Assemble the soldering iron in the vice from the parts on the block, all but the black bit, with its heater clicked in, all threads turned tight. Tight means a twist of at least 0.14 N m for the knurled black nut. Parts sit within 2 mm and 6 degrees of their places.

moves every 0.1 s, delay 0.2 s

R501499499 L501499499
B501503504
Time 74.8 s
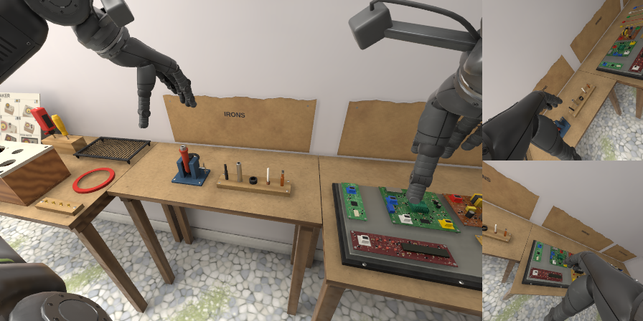C535 R558542310500600500560500580096t515488623i521606624m504606625r487607622l472604602e602511238 L463536356500600500440500420096t515512623i521394624m504394625r487393622l472396602e390527302 E537530

B503510513
B505520526
B507530539
B509540551
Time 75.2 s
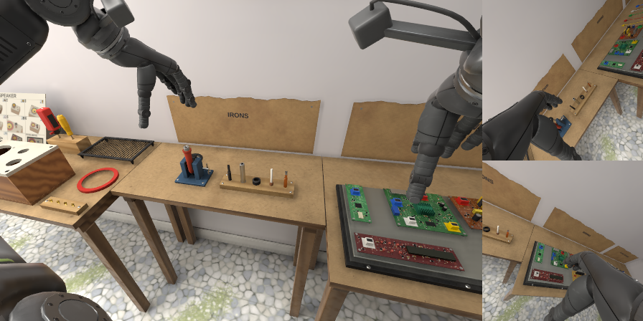C535 R558542310500600500560500580096t515488623i521606624m504606625r487607622l472604602e601511238 L462536356500600500440500420096t515512623i521394624m504394625r487393622l472396602e391527303 E537530

B510548561
B511554569
B512558575
B513560579
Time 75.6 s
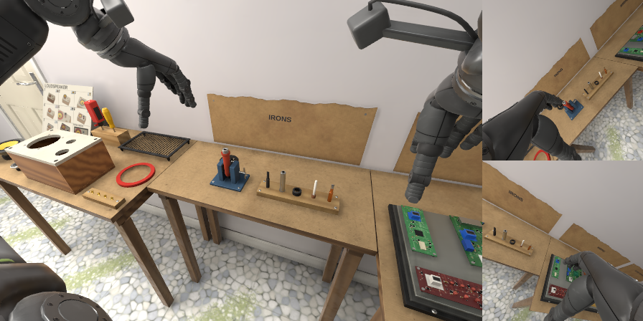C535 R558542310500600500560500580096t515488623i521606624m504606625r487607622l472604602e603511234 L462536356500600500440500420096t515512623i521394624m504394625r487393622l472396602e393527303 E537530

B512561579
B512561579
B511558574
B511554569
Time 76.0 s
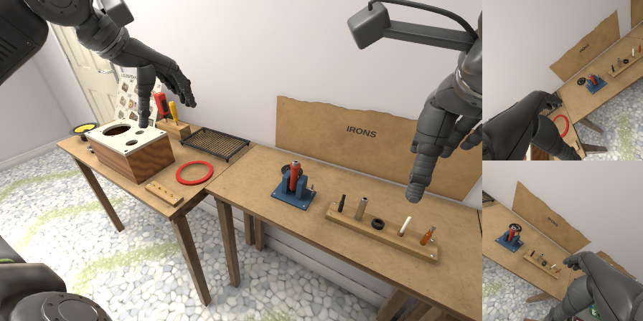C535 R558542310500600500560500580096t515488623i521606624m504606625r487607622l472604602e604510233 L462536356500600500440500420096t515512623i521394624m504394625r487393622l472396602e394527302 E537530

B510547561
B509540552
B507530539
R503499496 B505521527
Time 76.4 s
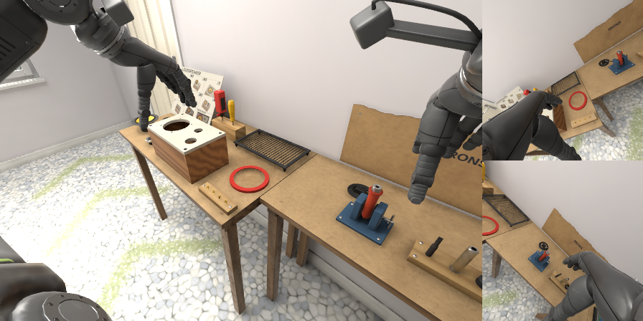C535 R558542310500600500560500580096t515488623i521606624m504606625r487607622l472604602e604510234 L463536356500600500440500420096t515512623i521394624m504394625r487393622l472396602e394527301 E537530

B503509513
hold
hold
hold
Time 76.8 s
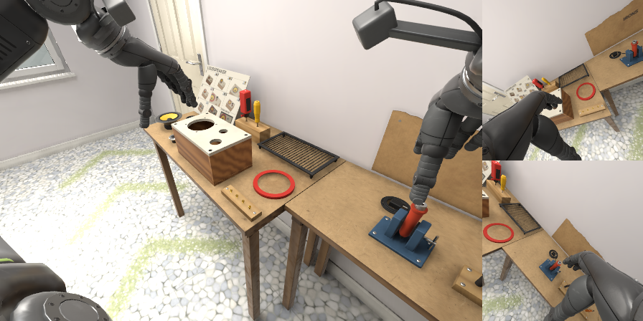C535 R559542309500600500560500580096t515488623i521606624m504606625r487607622l472604602e603511237 L463536355500600500440500420096t515512623i521394624m504394625r487393622l472396602e392526301 E537530

hold
hold
hold
hold
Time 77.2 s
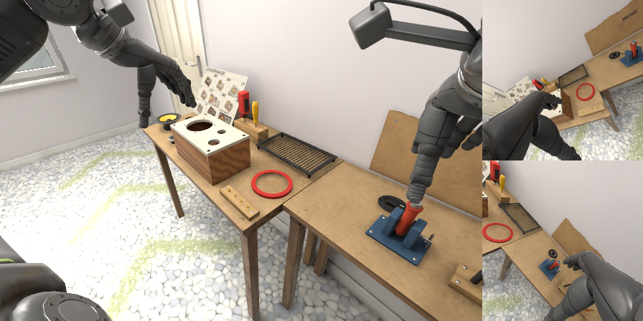C535 R558542310500600500560500580096t515488623i521606624m504606625r487607622l472604602e602511239 L463536356500600500440500420096t515512623i521394624m504394625r487393622l472396602e390527302 E537530

hold
E497500
E480499
E452498
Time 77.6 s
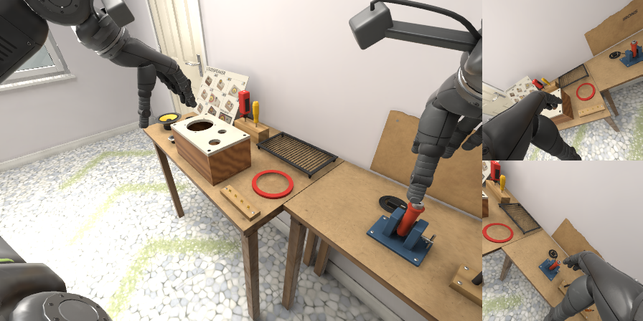C535 R558542310500600500560500580096t515488623i521606624m504606625r487607622l472604602e602511238 L463536356500600500440500420096t515512623i521394624m504394625r487393622l472396602e390527302 E537530

L500499500 E417497
E385496
E361495
E348495
